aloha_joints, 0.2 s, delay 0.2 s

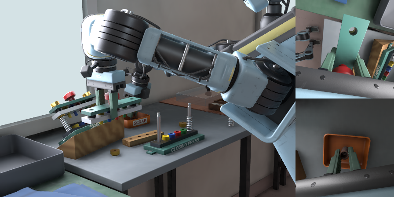R joints 117 20 -89 53 -101 74 -145, 727 -191 44, 27 1 -96, -1 -100 -1, 18. L joints 151 40 -116 98 113 -81 129, 532 223 170, -1 -2 -100, 98 -19 -1, 40. Torso joints 338. Base. Camera -260 1271 518, 52 -82 -23, -85 -53 -2
[2.643, 0.696, -2.029, 1.702, 1.966, -1.416, 2.258, 0.36, 2.044, 0.343, -1.558, 0.922, -1.768, 1.285, -2.529, 0.17, 0.338, 0.000, 0.000, 0.000]

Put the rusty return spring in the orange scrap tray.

[2.646, 0.698, -2.026, 1.702, 1.970, -1.419, 2.257, 0.27, 2.043, 0.342, -1.557, 0.920, -1.768, 1.285, -2.530, 0.40, 0.338, 0.000, 0.000, 0.000]
